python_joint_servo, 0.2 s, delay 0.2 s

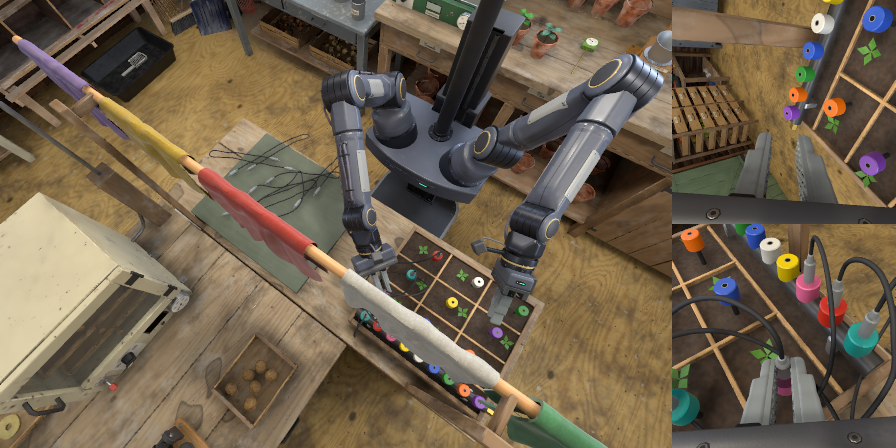R joints -20 54 11 76 10 19 131, 605 158 135, 38 66 -65, 87 -50 0, 11. L joints 27 3 17 107 117 -20 -42, 534 393 268, 76 26 -59, -57 -17 -81, 20. Torso joints 511. Base. Camera 786 183 1018, -27 -26 -92, -60 80 -5
right.servo_j([-0.343, 0.949, 0.192, 1.323, 0.172, 0.338, 2.280])
right.gripper.move(0.011)
left.servo_j([0.473, 0.050, 0.294, 1.867, 2.039, -0.352, -0.738])
left.gripper.move(0.020)
torso.move(0.511)
base.move(0.000, 0.000, 0.000)

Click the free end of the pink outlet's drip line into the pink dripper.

right.servo_j([-0.375, 0.946, 0.151, 1.302, 0.169, 0.383, 2.309])
right.gripper.move(0.000)
left.servo_j([0.472, 0.050, 0.296, 1.864, 2.048, -0.357, -0.748])
torso.move(0.509)
